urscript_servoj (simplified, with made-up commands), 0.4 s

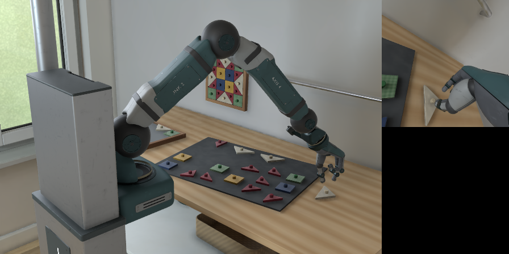R joints 24 40 99 4 0, 635 -237 61, 0 0 -100, 92 -40 0, 13, tips 15 27 124, 16 67 126, 6 44 74. Torso joints 572. Base. Camera -555 -965 710, 61 71 -34, 76 -65 0
servoj([0.4151, 0.6972, 1.7304, 0.0636, -0.0016])
rq_move(220)
set_thumb([0.015, 0.027, 0.124])
set_index([0.016, 0.067, 0.126])
set_middle([0.006, 0.044, 0.074])
set_torso([0.572])
set_base([0.000, 0.000, 0.0000])

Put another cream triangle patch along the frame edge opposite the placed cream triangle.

servoj([0.4166, 0.7304, 1.7314, 0.0311, -0.0062])
rq_move(221)
set_thumb([0.015, 0.026, 0.124])
set_index([0.015, 0.067, 0.126])
set_middle([0.006, 0.043, 0.074])
set_base([0.000, 0.000, 0.0003])
